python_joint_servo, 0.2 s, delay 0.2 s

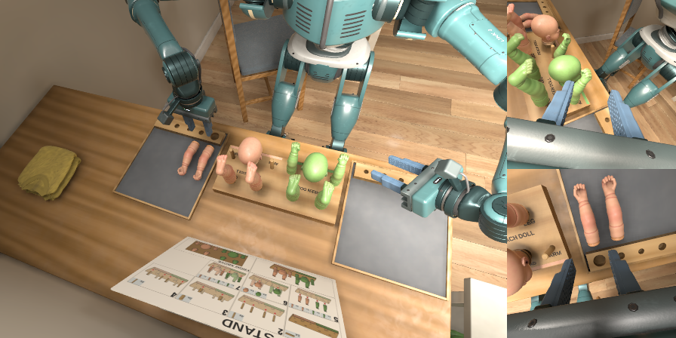R joints 111 55 -111 106 -83 84 -129, 459 -270 150, 6 -4 -100, -4 -100 4, 45. L joints 88 43 -86 59 147 -106 -98, 487 211 220, -47 -73 -50, -83 55 -2, 46. Torso joints 326. Base. Camera 803 59 755, -39 -21 -90, -32 95 -8
right.servo_j([1.945, 0.955, -1.931, 1.848, -1.452, 1.459, -2.254])
right.gripper.move(0.045)
left.servo_j([1.544, 0.747, -1.507, 1.026, 2.568, -1.844, -1.716])
left.gripper.move(0.046)
torso.move(0.326)
base.move(0.000, 0.000, 0.000)

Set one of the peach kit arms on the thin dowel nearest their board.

right.servo_j([1.844, 1.047, -1.955, 1.729, -1.463, 1.403, -2.461])
